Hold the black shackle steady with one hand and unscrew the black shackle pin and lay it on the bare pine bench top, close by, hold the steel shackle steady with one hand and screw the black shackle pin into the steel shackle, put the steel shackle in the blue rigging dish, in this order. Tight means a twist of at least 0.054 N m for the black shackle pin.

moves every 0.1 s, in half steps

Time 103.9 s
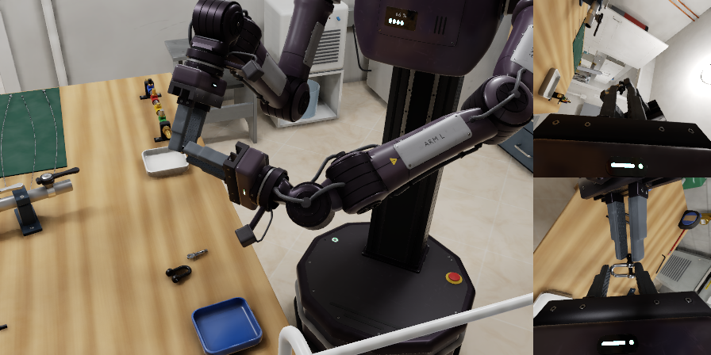C535 R465630449473583451469445422039e510647533 L468627445412486544490413453016e595614461

L504498503601518448500
L504498503603518447500
L505496504602516445500
L505496504600516446500
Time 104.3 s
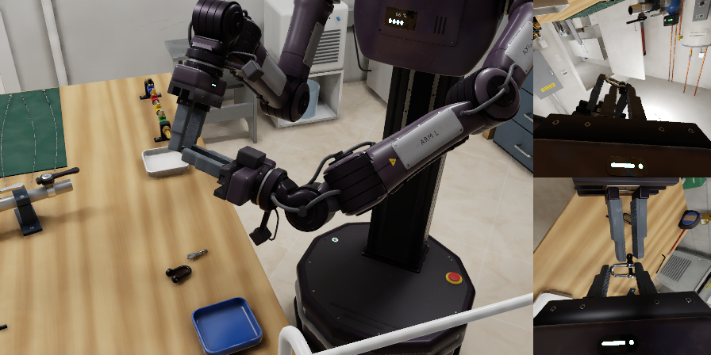C535 R465630449473583451469445422039e510647533 L468627445412486545458482411016e589611464

L505496504601516448500e478482510
L505494504601516448500e494494501
L506498503601516448500e496496502
L506496503601516448500e495494503
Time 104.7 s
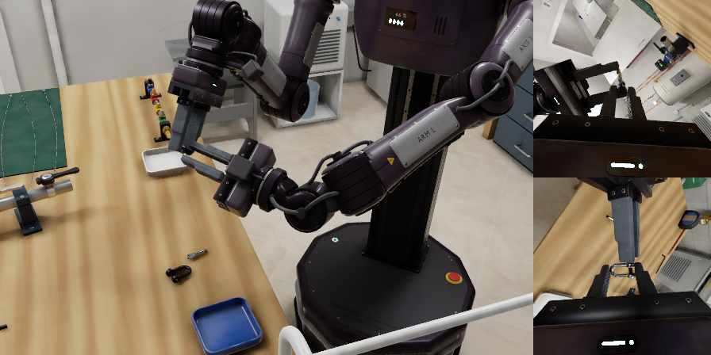C535 R465629449473583451469445422039e510647533 L468627445412486545458564436016e586609465

L506496506603516447500e496496502
L506496506603516447500e496498502
L506498503596516451495e496496502
L506498503559510471500
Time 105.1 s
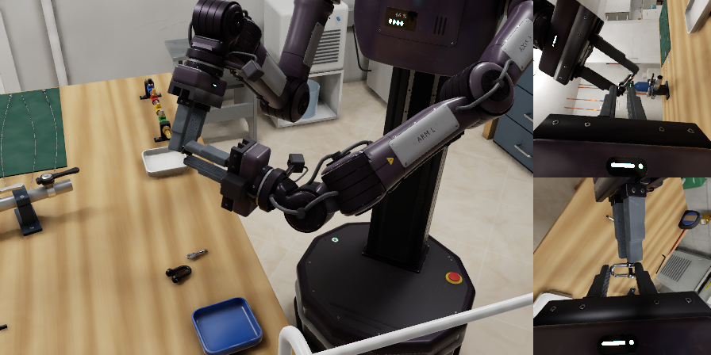C535 R465630449473583451469445422039e510647533 L468627445412486545486599502015e586609465

L506496503519502490500
L506496506504500498497
L506496503
L506496503500500500497
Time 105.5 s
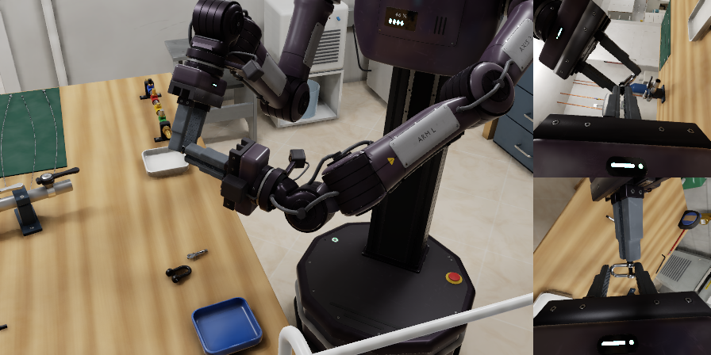C535 R465629449473583451469445422039e510647533 L468627445412486545488599506003e586609465

L505496504
hold
L505496504491498505500
L505496504456494524500
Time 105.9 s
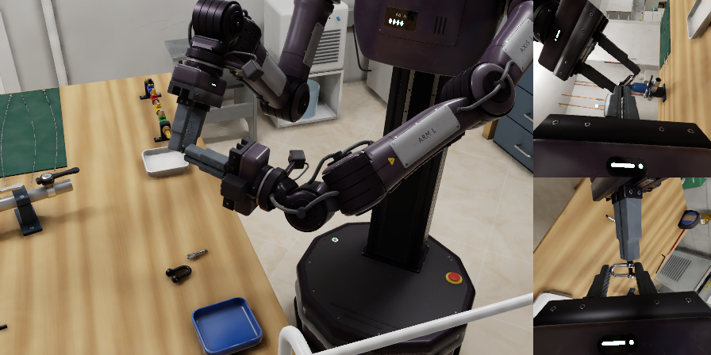C535 R465629449473583451469445423039e510647533 L468627445412487545484599499002e587609464

L506496503417488544505
L506496503401484553500
L506496503399484552500
L505496504397484553500
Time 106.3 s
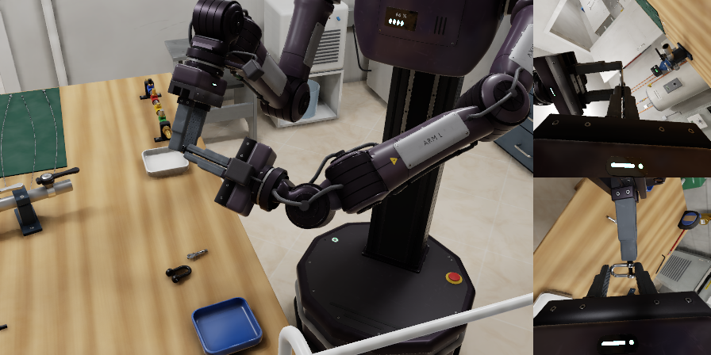C535 R465629449473583451469445423039e510647533 L468627445412487545456559432002e593613462

L505498504398484555500
L504498503398484555500
L504496503399484552500
L504496503399484552500
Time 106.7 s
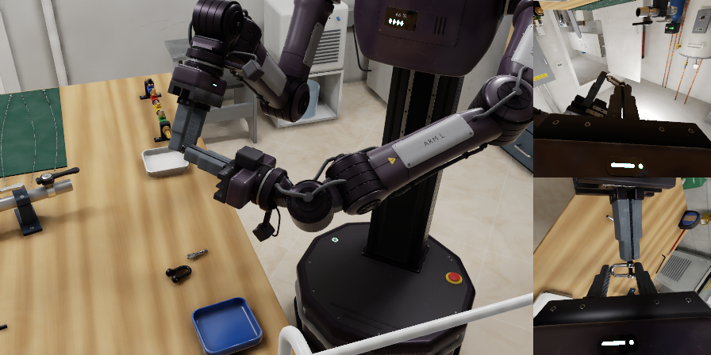C535 R465629449473583451469445422039e510647533 L468627445412486545459474412002e596613460

L505496504397484553500
L504496503397484553500
L504496503398484555500
L504496503398484555500
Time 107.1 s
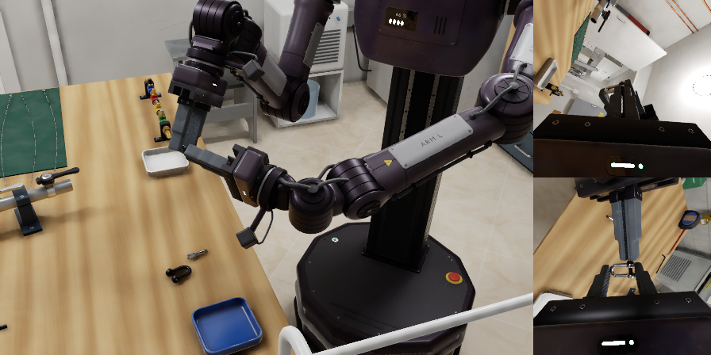C535 R465629449473583452469445422039e510647533 L468627445412486545494409459002e597612458

L504496503399484552500
L504496503399484552500
L504496503397486553500e467496520
L504496503397486553500
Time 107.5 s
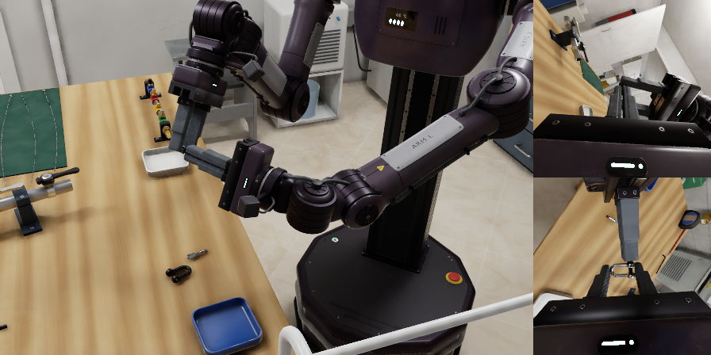C535 R465630449473583452469445422039e510647533 L468627445412487545532412537002e594610460

L504496503398484555500
L505496504398484555500
L505496504397484553500
L505496504399484552500e478510523
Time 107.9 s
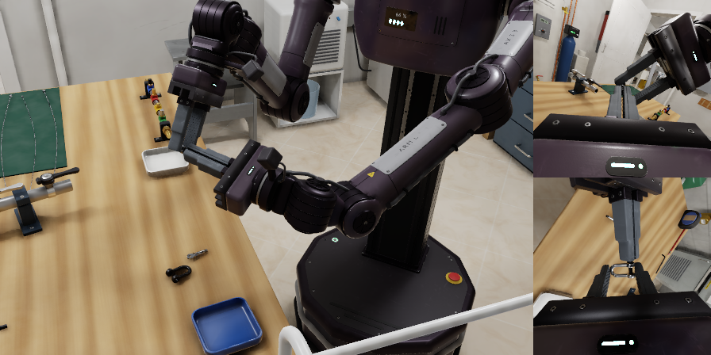C535 R465629449473583451469445423039e510647533 L468627445412487545547482587002e588611464

L505496504400484554500e491508512
L506496503398484555500e497506506
L506496503397484553500e497504506
L505496504397484553500e496502505
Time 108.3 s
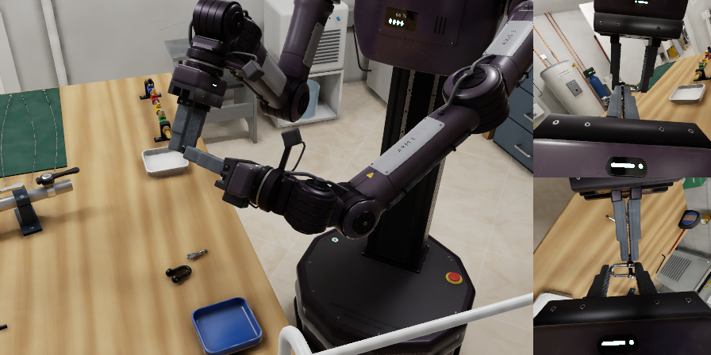C535 R465630449473583451469445422039e510647533 L468627445412486545526565572002e587611465

L505496504397484553500e497504506
L505496504397484553500e488508516
L506496503402484550500e486508517
L505496504426488540500e490508515
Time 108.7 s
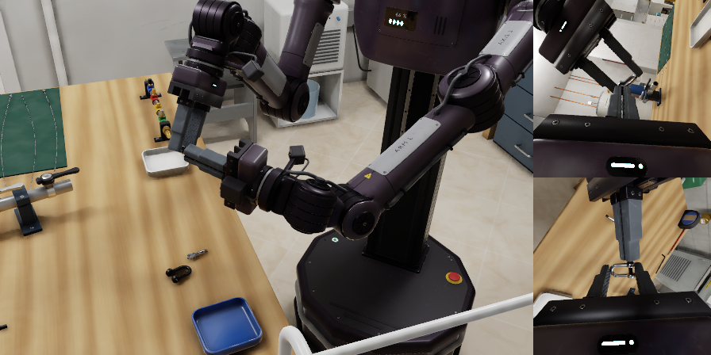C535 R465630449473583451469445423039e510647533 L468627445412486545488599508002e585612467

L506496506452494526500
L507496505462494518500e497502504
L506496503466494516500e497500504
L506496503481498510505
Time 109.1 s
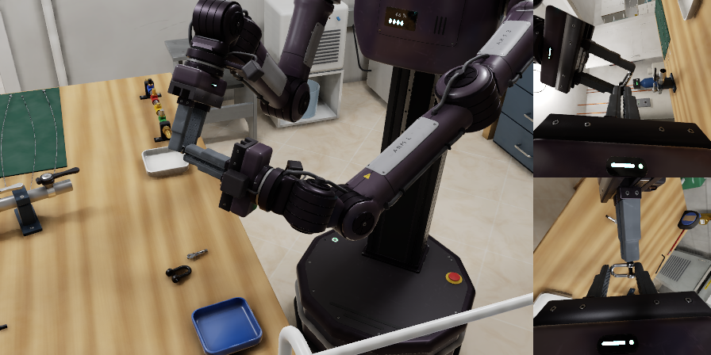C535 R465629449473583451470444423039e510647533 L468627445412486545475595481004e584612468

L505496504493500504500
hold
hold
hold
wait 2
